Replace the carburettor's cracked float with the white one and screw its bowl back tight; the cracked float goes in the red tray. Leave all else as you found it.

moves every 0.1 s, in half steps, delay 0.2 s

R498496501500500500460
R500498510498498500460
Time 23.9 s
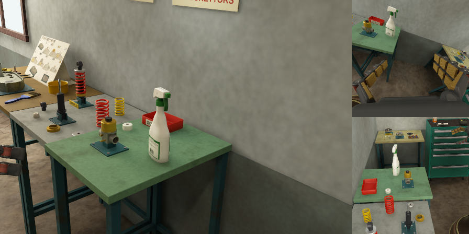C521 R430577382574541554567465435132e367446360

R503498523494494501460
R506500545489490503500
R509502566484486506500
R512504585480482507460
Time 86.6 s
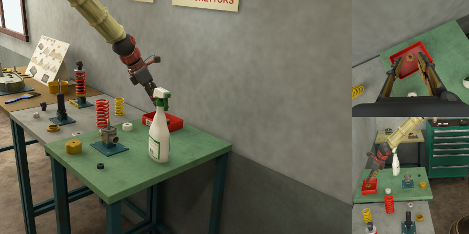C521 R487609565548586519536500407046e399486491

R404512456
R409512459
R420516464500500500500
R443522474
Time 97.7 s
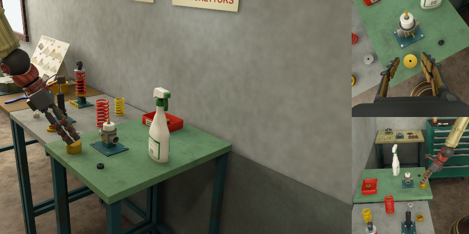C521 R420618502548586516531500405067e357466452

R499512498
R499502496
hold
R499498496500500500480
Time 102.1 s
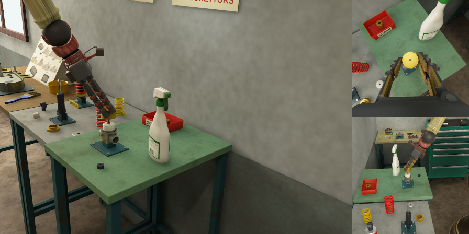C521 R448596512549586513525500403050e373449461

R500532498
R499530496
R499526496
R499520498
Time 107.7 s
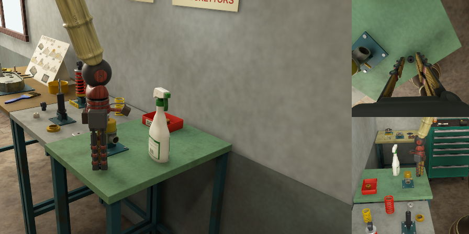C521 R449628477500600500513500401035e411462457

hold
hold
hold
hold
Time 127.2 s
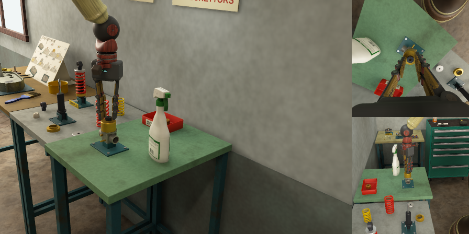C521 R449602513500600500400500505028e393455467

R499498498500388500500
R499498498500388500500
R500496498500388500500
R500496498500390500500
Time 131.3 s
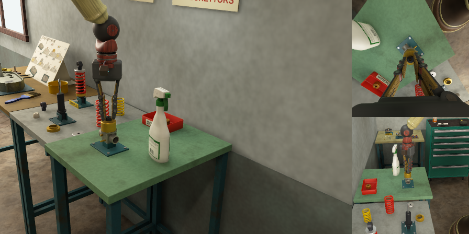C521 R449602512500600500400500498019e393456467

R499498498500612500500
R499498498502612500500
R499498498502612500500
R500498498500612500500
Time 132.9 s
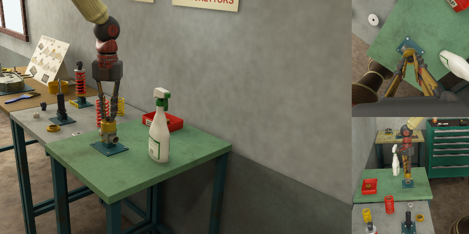C521 R449602513500600500599500485019e393456467

R499498496500548500509
hold
hold
Re509498513
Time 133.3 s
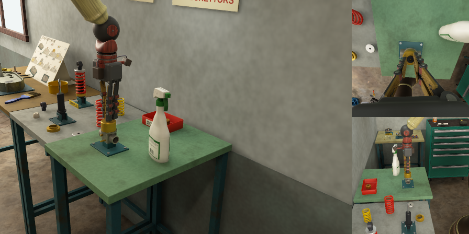C521 R449602513500600500575500434019e393456466

hold
R500496500
hold
hold
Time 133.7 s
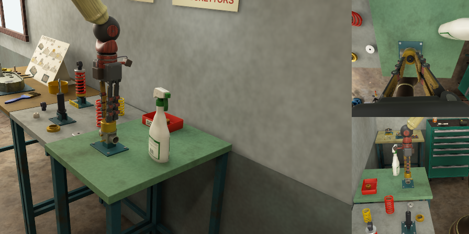C521 R449603512500600500574500433028e394456467

hold
R500496498500468498500
R500496498500434498500
R499496498500410500500
R499496498500396500500
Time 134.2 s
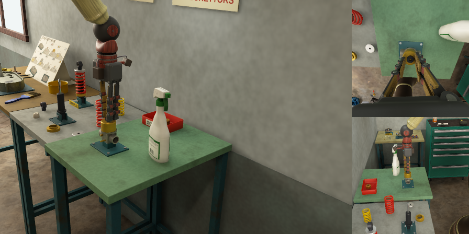C521 R449603513500600500580500440028e393456467

R499498498500390500500
R499498498500388500500
R500496498500388500500
R500496498500388500500
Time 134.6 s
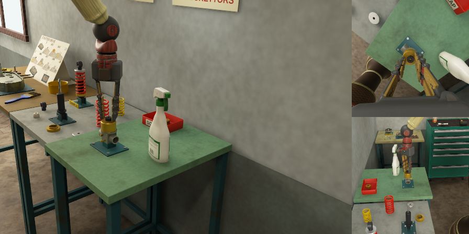C521 R449603513500600500600500509028e393456467

R499496496500390500500
R499496496500390500500
R499496498500388500500
R500498498500388500500
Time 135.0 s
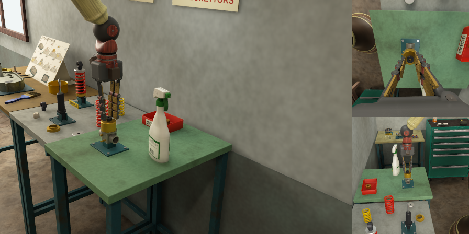C521 R449603513500600500560500580028e393456467

R500498498500388500500
R499496498500390500500
R499496498500390500500
R499496498500388500500
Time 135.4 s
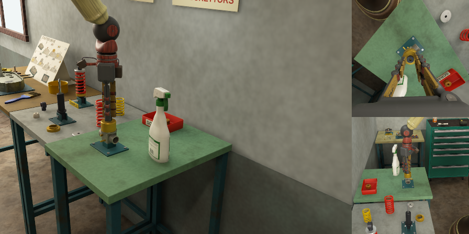C521 R449603513500600500482500598028e393456467

R500498498500388500500
R500496498500388500500
R501496496500388500500
R499496498500390498500
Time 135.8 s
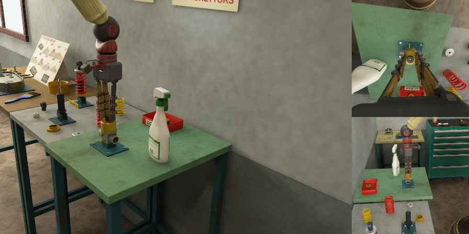C521 R449603513500600500415500553028e393456467

R499496498500390498500
R499496498500388500500
R500496498500388500500
R500498498500390500500
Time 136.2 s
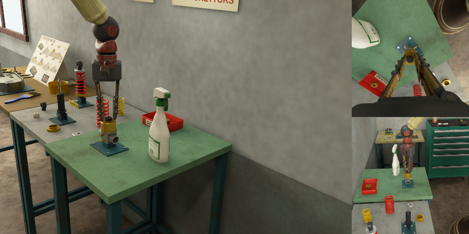C521 R449603512500600500403500474028e393456467

R500496498500390500500
R499496498500388500500
R499496498500388500500
R499498498500390500500
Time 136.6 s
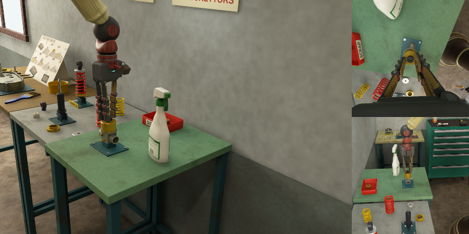C521 R449603513500600500454500411028e393456467

R499498498500402500500
R499498498500420500500
R499496498502454500500
hold
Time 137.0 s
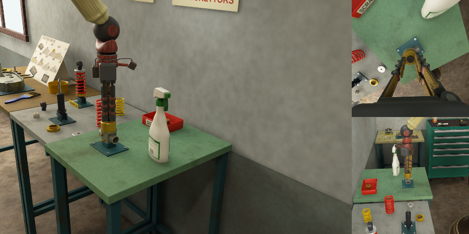C521 R449603513500600500531500405028e393456467

R501496496500498500500
R501498496500500500484
hold
Re510498511
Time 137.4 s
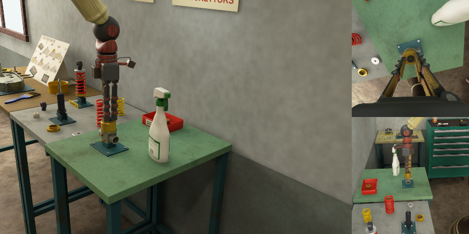C521 R449602512500600500550500413028e393456466

R499496498
hold
hold
hold
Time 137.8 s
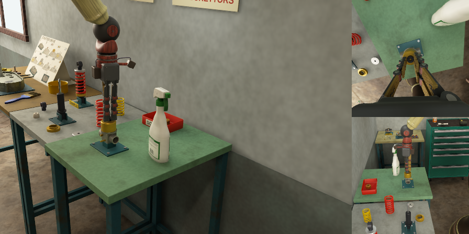C521 R449603513500600500550500413020e394456467

hold
R500496498500500498490
hold
hold
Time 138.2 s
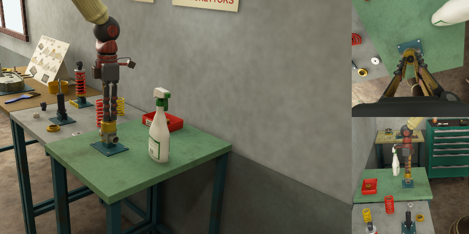C521 R449603513500600500550500413019e394456467

hold
hold
hold
hold
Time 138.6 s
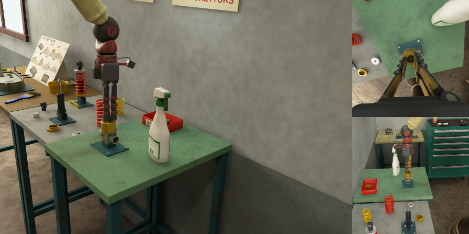C521 R449603513500600500550500413019e393456467

R500496498500532500500
R500496498500566500500
R501496496500590500500
R501496496500604500500
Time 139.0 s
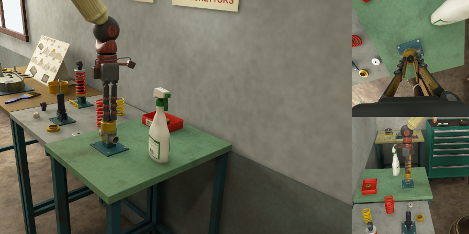C521 R449603513500600500542500409019e394456467

R501496496500612500500
R501496496500612500500
R499496496500612500500
R499496496500612500500
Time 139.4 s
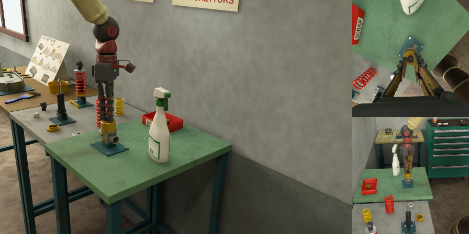C521 R449603513500600500460500408019e393456467

R499496496500612500500
R499496496500612500500
R499496496500610500500
R499496496502610500500
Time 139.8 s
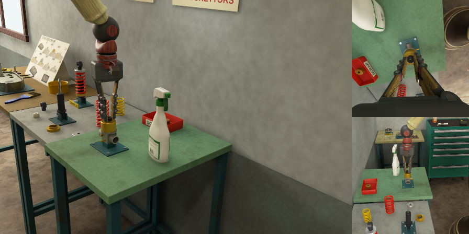C521 R449603513500600500409500458019e393456467

R499496496502612500500
R499496498500612500500
R499496498500612502500
R499496498502612500500
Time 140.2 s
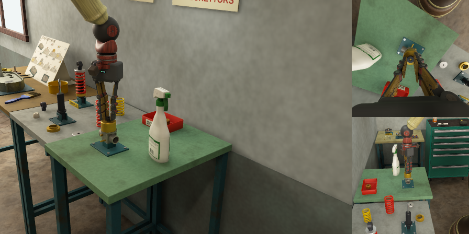C521 R449603513500600500408500538019e393456467

R499496498502612500500
R499496498502612500500
R499496498502612500500
R499496498502612500500
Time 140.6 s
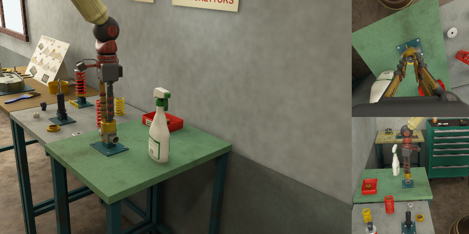C521 R449603512500600500466501594019e393456467

R499496498502612500500
R499496498502610500500
R499496498502610500500
R500496498502612500500
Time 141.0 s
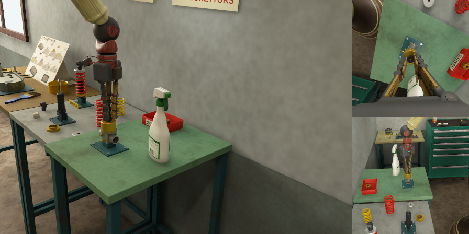C521 R449603512500600499547501588019e393456467

R500496498502612500500
R500496498500612498500
R500496498500612498500
R500496498500610500500
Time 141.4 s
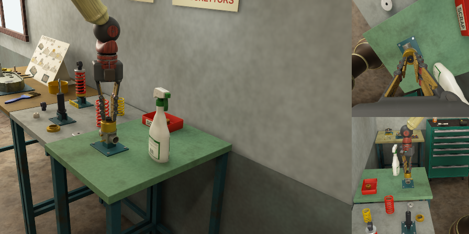C521 R449603512499600500597501526019e393456467

R500496498500598500500
R500496498500580498510
R500496498500546498509
R500496498500516500500
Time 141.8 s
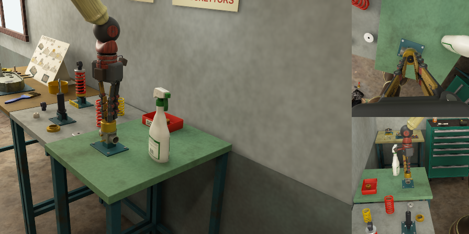C521 R449603513500600500586500449019e393456467

hold
hold
hold
hold
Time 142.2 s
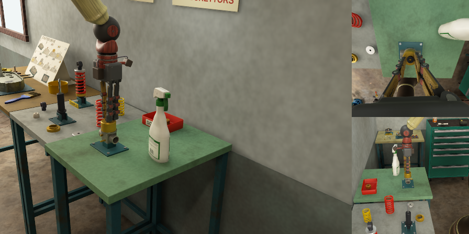C521 R449603513500600500574500432028e393456467

hold
R499498498500468500500
R499498498500436500500
R499496498500412500500
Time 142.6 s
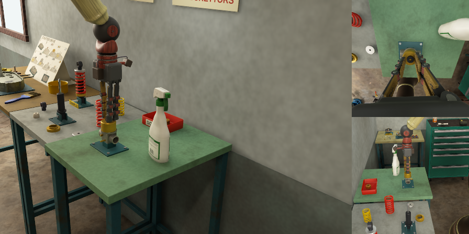C521 R449603513500600500576500434028e393456467

R499496498500400500500
R499496498500394500500
R499496496500392500500
R499496496500392500500
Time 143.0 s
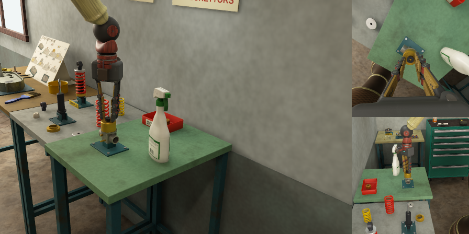C521 R449603513500600500600500506028e393456467

R499498498500392500500
R499498498500392500500
R500496498500392500500
R500496498500392500500
